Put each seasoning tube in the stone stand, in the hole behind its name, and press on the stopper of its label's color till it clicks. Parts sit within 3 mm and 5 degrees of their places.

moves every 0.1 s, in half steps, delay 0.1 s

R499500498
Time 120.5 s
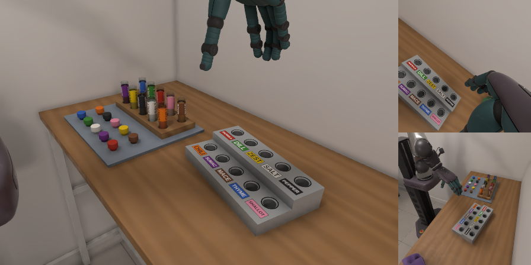C529 R515526358500600500577500563096t515488623i521606624m504606625r487607622l472604602e410452341

B498495500
B492484500
R500498496 B485469500
B480458500
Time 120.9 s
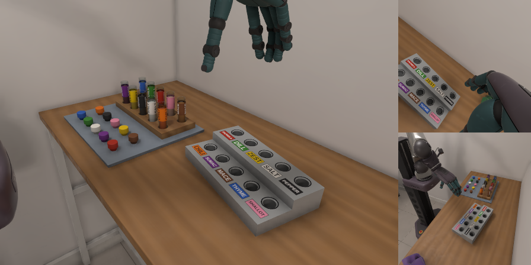C529 R515526355500600499577500563096t515488623i521606624m504606625r487607622l472604602e411452339

B479456500
B482462501
B488475501
hold
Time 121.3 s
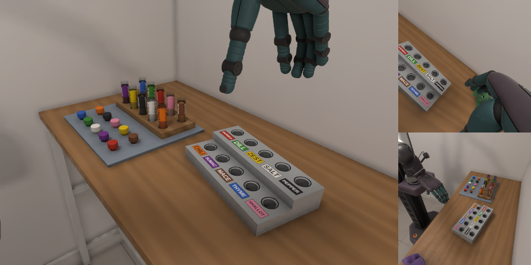C529 R521526334500600500577500564096t515488623i521606624m504606625r487607622l472604602e416452318

hold
hold
hold
hold
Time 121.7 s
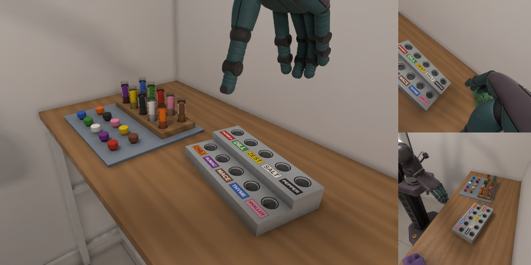C529 R520526336500600500577500564096t515488623i521606624m504606625r487607622l472604602e416452318

hold
hold
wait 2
Rr500497501
Ri501500500m501500500r500476499l501488505
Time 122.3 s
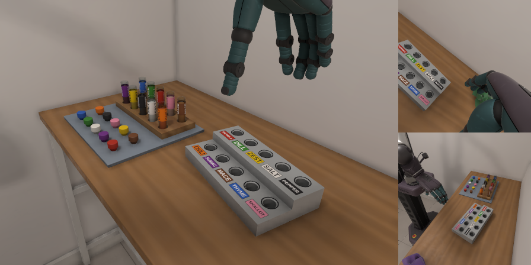C529 R520526335500600500577500564096t515488623i521606624m504606625r487606622l472604602e416452318

Ri502500500m502500500r501442481l505457504
Ri502500500r502440455l507437480
Rr502463451l505450456
Rr501489468l503478458
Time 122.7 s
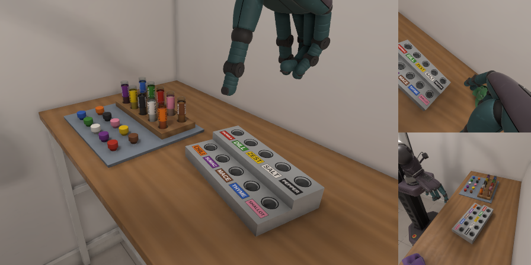C529 R520526335500600500577500563096t515488623i523605624m506606625r489543591l478547596e416452318

Rr501499489
Rl500502493
R497502506t500508501i501489501m500492500r500501495l500501496
R486508530t500512501i501485501m500488500
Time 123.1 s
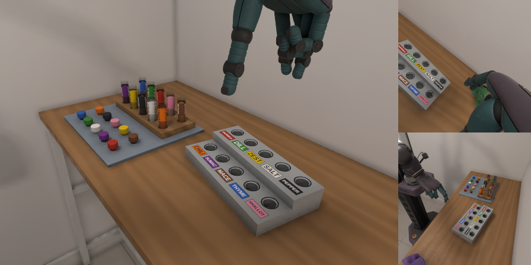C529 R520526335500600500577500563096t515488623i523605624m506606625r490540570l479539562e416452318

R472516559t500513501i500487500m500488500
R458526592500502500500t500512500i500489500m500488500r500500499
R451532613t500513500i500488500m500488500
R446534625500502500500t500513500i500488500m500488500
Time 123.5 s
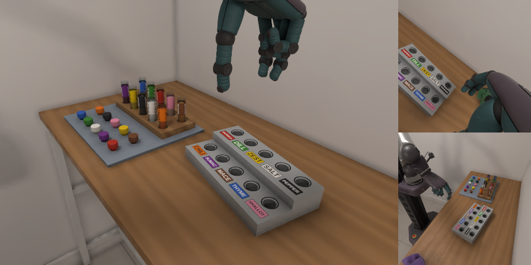C529 R515530348500600500578500563065t515506624i524584625m506588625r490540566l478539560e412452318

R445534628500502500500t500511500i500495500m501488500
R443534629500504500500t500504500i500496500m501495500
R443534629t500502500m500496500
R445534628502504499500t500505499i500496499m500497499l500500499
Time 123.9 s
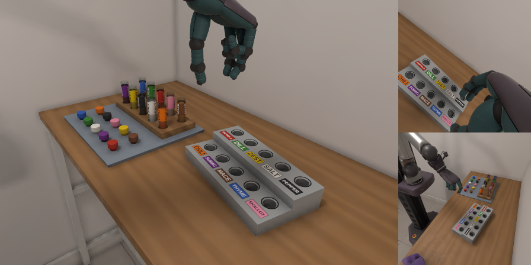C529 R507535367499600499579501562047t515515624i524578625m507578625r490540566l478539560e411451318

R445534628502504499500t500499500i500499500m500499500
R445534628502504499500t500509499i499496500m500495499r500500499
R443534629t500499500i500501500m500500501r501500500l501500500
R443534629502504499500i500501500m500501500r500500501
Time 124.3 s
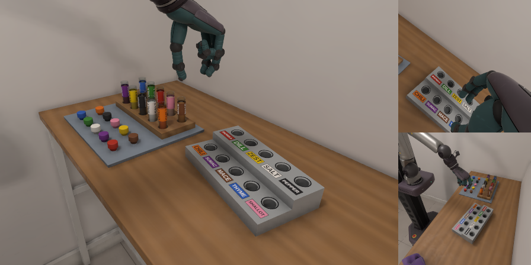C529 R497542392500600499580500560038t515521624i523574625m506574625r490540566l478539559e415452323

R444534626r500500501
R444536626500506500500
R444534626
R444534626500504500500
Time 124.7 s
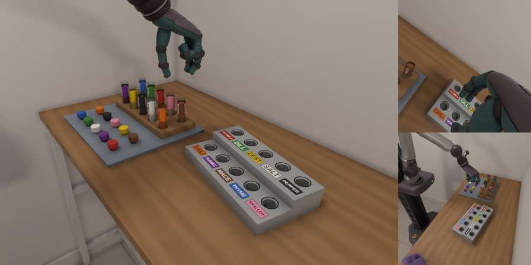C529 R489547411500600499581500558044t515517624i524576625m506576625r490540567l479539559e418453331

R446536625502504499500
R446546621
R452564611502504499500
R460588588
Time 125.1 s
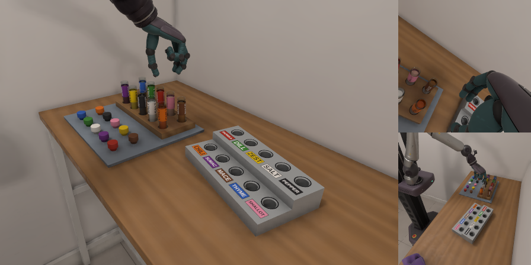C529 R479556435500600499583500556044t515517624i524576625m507577625r490540567l479539559e420460350

R472606559
R484604531
R492586511503502501500
R498552501
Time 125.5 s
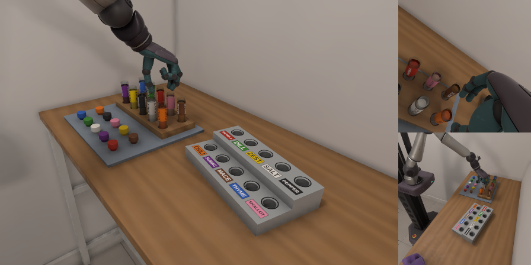C529 R475573444500600499583500556044t515517624i524576625m507577625r490540567l479539559e420467364

hold
R500504496500500500500
hold
hold
hold
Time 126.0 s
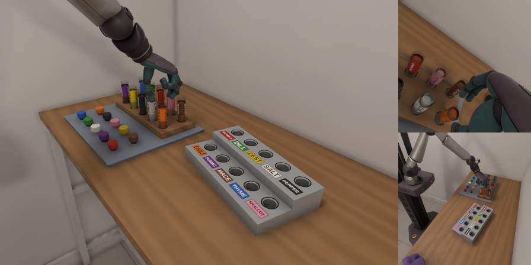C529 R475576443500600500583500555044t515517624i524576625m507577625r490540567l479539559e419468366

R499498498
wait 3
R500518496t500505500i500495500m500495500
R500536496
R500548496
R501544497t500504500i500496500m500495500
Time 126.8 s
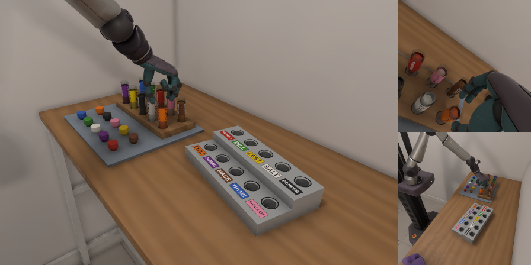C529 R475580443500600500583501555036t515521624i524572625m506572625r490540567l479539559e419470369

R499528498i500496500
R500514496t500503500i500496500m500495500
Rt500503500i500496500m500495500
R500500496t500503500i500496500m500495500
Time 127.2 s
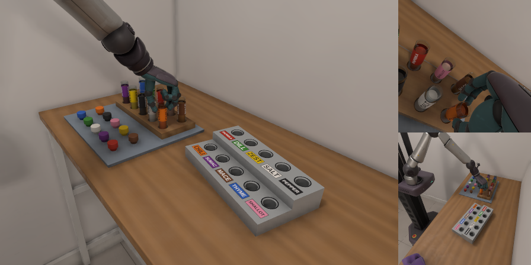C529 R475585443500600500583500555028t515524624i524567625m506567625r490540567l479539559e418472371

Rt500503500i500496500m500495500
Rt500503500i500495500m500495500
Rt500499500i500495500m500498500
Rt500504499i500499499r500500499
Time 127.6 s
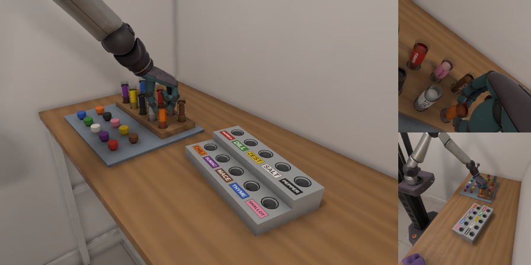C529 R475585443500600500583500555021t515526624i524563626m507562626r490540567l479539559e418472371

Rt501514496i499496498m499495497r500500497l500501498
Rt502523493i499493497m499492496l500500497
R499488498t502522493i498490497m499490495r500500497
R499468498i498489497r500500497l501500498
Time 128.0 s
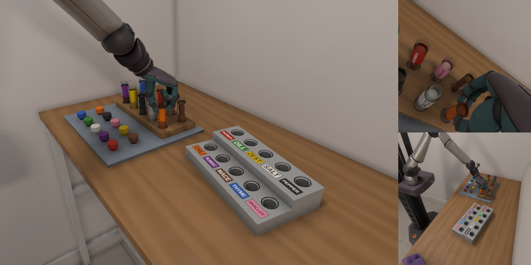C529 R475585443500600500583500555018t515529623i524562625m506562625r490540564l479539557e418472371

R513448486500502500500r500500497l501501498
R539438466500504500500m500490496r500500497l501501498
R568440440500508500500r500500497l500500498
R589450424500514500500
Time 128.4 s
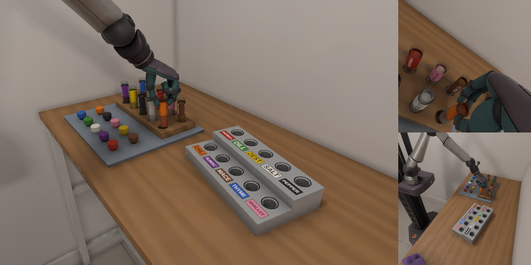C529 R479577440500600500584500554018t515529624i523562625m506561625r490540560l479540555e421468364

R599462413500520500500r500501497l500500498
R604472410500522500500
R605482407500522500500
R606494409500520500500r499501499l500501499
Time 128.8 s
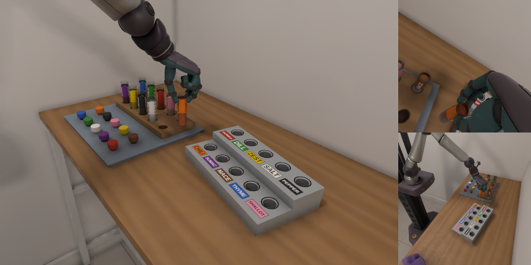C529 R495571427500600500590500545018t515529624i523562625m506561625r490541557l479540552e427465357

R590516422500516500500
R562540445
R532546470t501520494r500501499l500501499
R511532487
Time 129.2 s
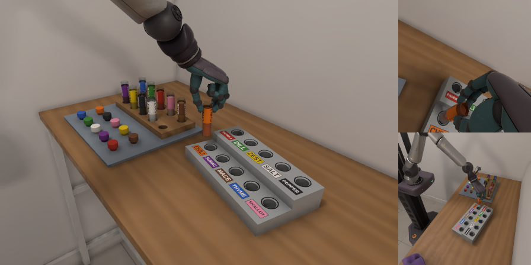C529 R509574415499600500593501537018t515529624i523562625m506561625r490541557l478541552e434467357

hold
hold
hold
R499506498
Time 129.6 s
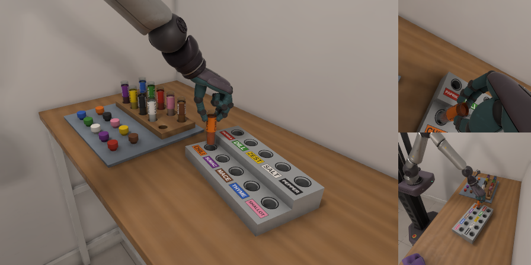C529 R510577414500600500593500537018t515529624i523562625m506561625r490542556l478542551e434467358

R498514501
R498522501
R499526498
R500530496
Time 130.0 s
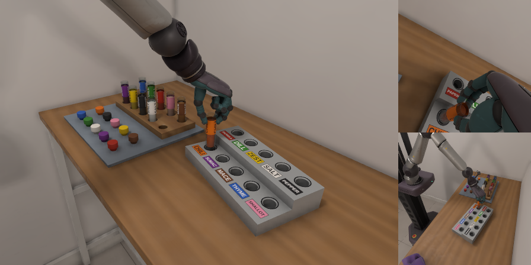C529 R510580414500600499593500537018t515529624i523562625m506561625r490542556l478542551e434468360

R501530493
R502526495
R500518496
hold
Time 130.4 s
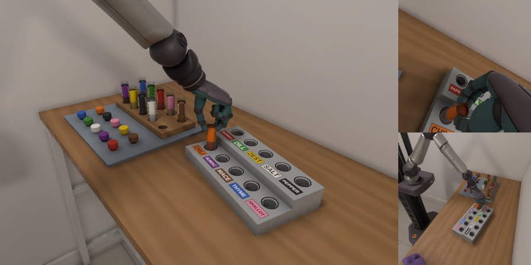C529 R510585414500600499593501537018t515529624i523562625m506561625r490542556l478542551e435471363

R498504496
hold
hold
hold
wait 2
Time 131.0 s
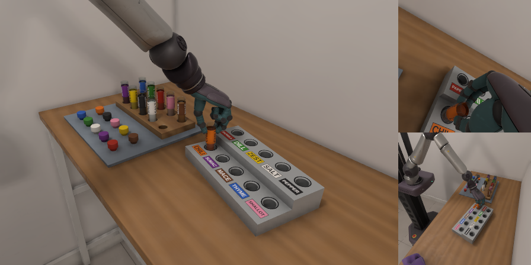C529 R510586414500600500593500537018t515529624i523562625m506561625r490542556l478542551e435472364

R501500497
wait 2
R500498496t501510497i499494498m500495498
R500496496t501500500i500500501m500499500
Rt500498500i500502500m500502500
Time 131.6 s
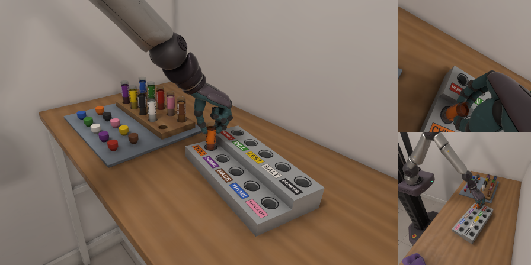C529 R510586414500600500593500537019t515528624i523562625m506562625r490542556l478542551e435472364

R499496498t500496500i500504500m500504500
Rt500491500i500512499m500512500r500499502l500499501
Rt500489500i500513500m500513500r500497503l501497503
Rt500493500i500509500r500499506l501498505
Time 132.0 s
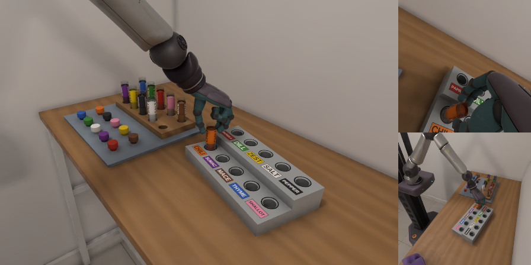C529 R510586414500600499593500537034t515521624i524571625m506570625r490541557l478541551e435471364

Rt500498500
Rm501501500r500499503l500500502
R501484497r500500502l500500502
R501460497r500500502
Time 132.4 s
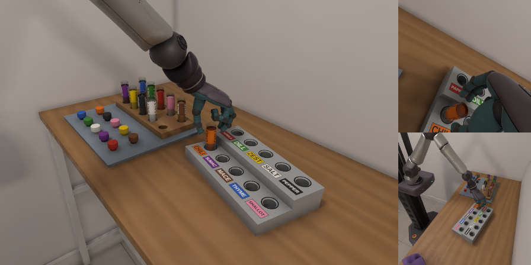C529 R510585414500600499593501537044t515517624i524576625m506576625r490540563l478539556e435471363

R491438514502498499500r500501503e496474462
R475430542502494499500r500500502l500500502e491476469
R459436573500488500500r500500502e486486487
R447452597500484500500e486498507
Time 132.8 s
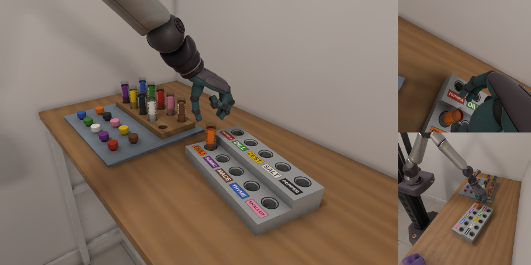C529 R507575419500600500592500539044t515517624i524576625m507576625r490540565l478539559e433467358

R439468608500480500500l501500501
R437482614500480500500
R437490614500480500500
R436500615500482500500
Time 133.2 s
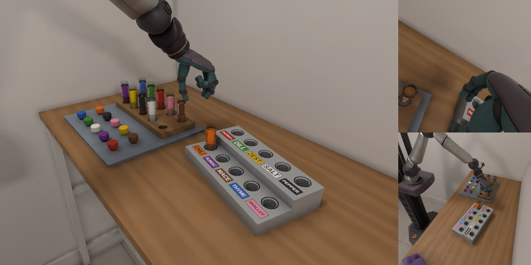C529 R497571439500600500587500550044t515517624i524576625m507576625r490540566l479539559e431469363

R443516598501486502500
R456532575
R475534542502496499500
R490522519
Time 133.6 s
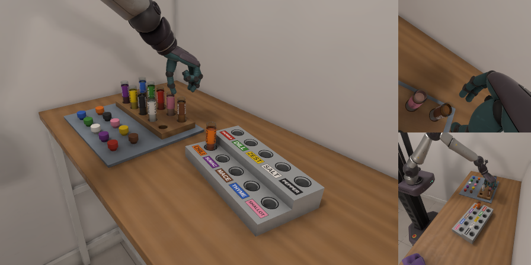C529 R489575453500600499584501555044t515517624i524576625m507576625r490540566l479539559e430475371

hold
R499500498
hold
hold
R499518498t500505500i500495500m500495500
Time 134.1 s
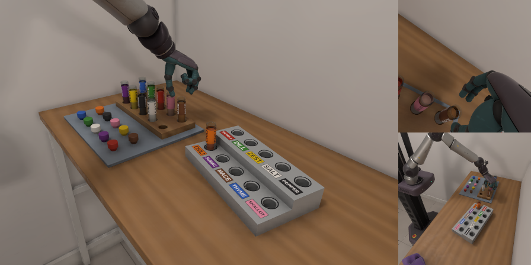C529 R489576454500600500583500555044t515517624i524576625m507576625r490540566l479539559e430476372

R501538497
R501550497i500495500m500495500
R501544497t500503500i500495500m500495500
R501528497t500503500i500495500m500495500
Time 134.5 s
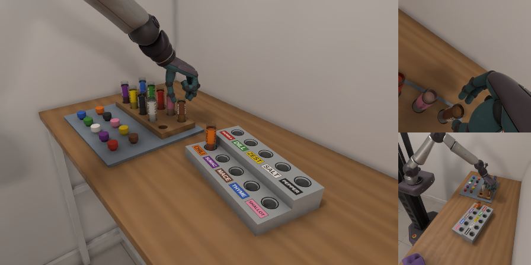C529 R489583454500600500583500555033t515522624i524570626m507570625r490540566l479539559e430479375

R499514498t500503500i500495500m500495500
Rt500503500i500494500m500495500
Rt500503500i500495500m500495500
Rt500504500i500494500m500495500
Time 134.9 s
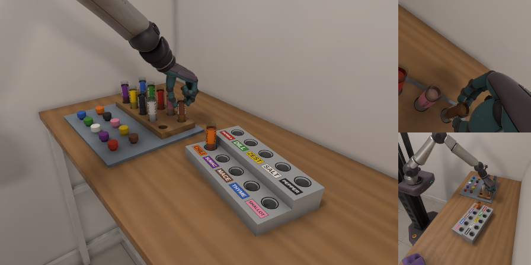C529 R489585454500600500583500555023t515526624i524563626m507564625r490540566l479539559e430480376

Rt500504500i500494500m500495500
Rt500503499i500498499m500498499
Rt501512497i499495498m499495498r500500498l500500498
Rt502521494i498492497m499492496r500500497
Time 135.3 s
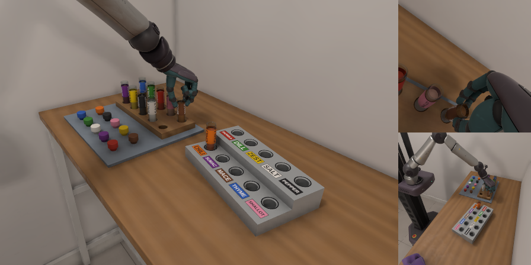C529 R489585454500600500583500555020t515526624i524561625m506562625r490540566l479539559e430480376

Rt502523493i498490496m499490495l501500497
R501486497t502522493i498488496m500489495r500500497
R501468497i498487496r500500497l501501497
R503440492i498488496r500500497
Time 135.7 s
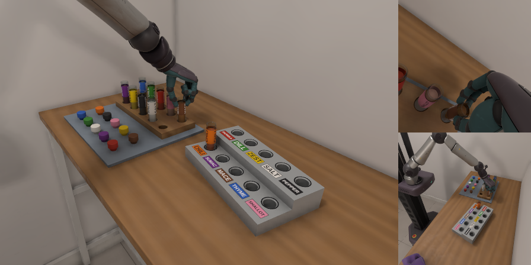C529 R489584454500600500583500555018t516528624i524561625m506561625r490540563l479539556e430480376

R507412483501502502500t501522493r500500497l500500498
R517396464501504502500r500500497l500500498
R531396439500506500500
R544412412500506500500
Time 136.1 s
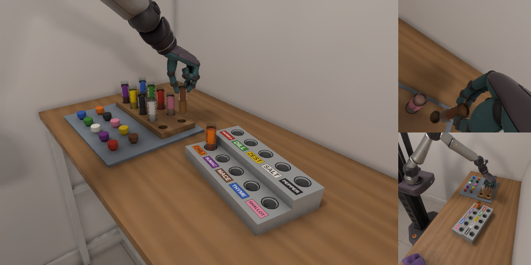C529 R491568450500600500584500554018t515528624i524560625m507561625r490540559l479540553e430471367

R553430394500508500500r500501498l500501499
R559448384500510500500
R562462380498510501500
R562472377498512501500t502522493r499501499l500501499
